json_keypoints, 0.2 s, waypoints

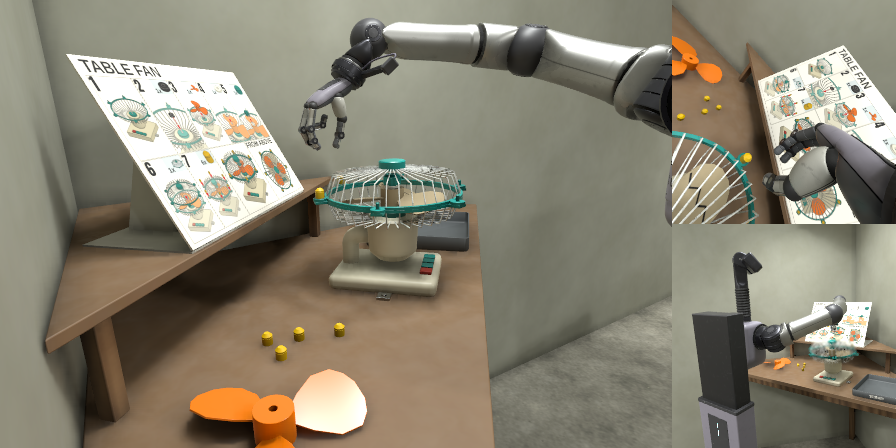R 597 -191 1031, -1 0 -100, 79 61 0, 24, tips 12 21 104, 20 58 105, 5 58 105, -8 34 55. Base. Camera 349 541 1096, 30 -92 -27, -95 -30 -4
{"arm": {"points": [597.7, -191.2, 1151.3, 579.3, -204.3, 1031.4, 614.3, -177.3, 1031.2], "thumb": [12.3, 21.2, 104.2], "index": [20.1, 58.3, 104.9], "middle": [5.1, 57.6, 104.7], "ring": [-8.5, 33.8, 55.1]}, "base": [0.0, 0.0, 0.000]}

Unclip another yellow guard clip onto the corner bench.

{"arm": {"points": [602.4, -257.5, 1149.4, 586.7, -274.7, 1029.5, 616.4, -241.6, 1029.2], "thumb": [12.4, 21.0, 104.2], "ring": [-8.5, 33.8, 55.2]}, "base": [-0.2, 0.1, 0.000]}
